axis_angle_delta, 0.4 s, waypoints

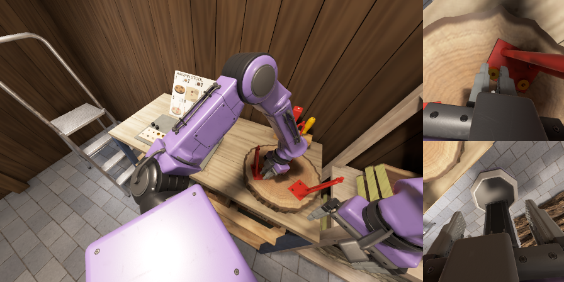R 356 -44 277, 0 0 -100, 0 -100 0, 94. L 468 200 66, -20 6 -98, 26 96 0, 17. Base. Head 58 49. Camera 92 66 664, 35 56 -75, 85 -53 0

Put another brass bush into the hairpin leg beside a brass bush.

right position: -0.1 0.0 0.0
left position: 0.1 0.2 -0.6; rotation: 0.77 -0.09 0.63 0.2; gripper: 0.0
base: 0.0 0.0 0.0
